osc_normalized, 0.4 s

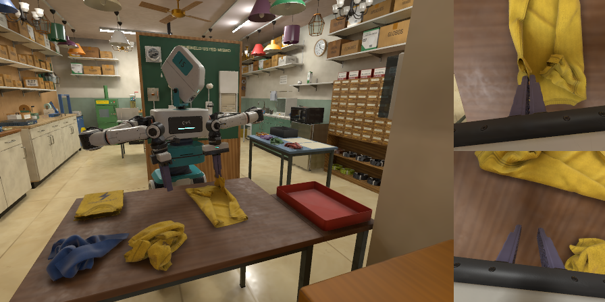R 443 -200 912, 0 14 -99, 100 4 1, 34. L 405 72 906, 8 6 -99, -10 -99 -6, 3. Base. Camera 1383 -437 1306, -84 48 -24, 50 87 0

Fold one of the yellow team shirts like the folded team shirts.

[0.000, 0.000, 0.000, 0.000, 0.000, 0.000, 0.46, -0.007, -0.264, -0.162, 0.083, 0.043, 0.326, 1.00, 0.000, 0.000, 0.000]
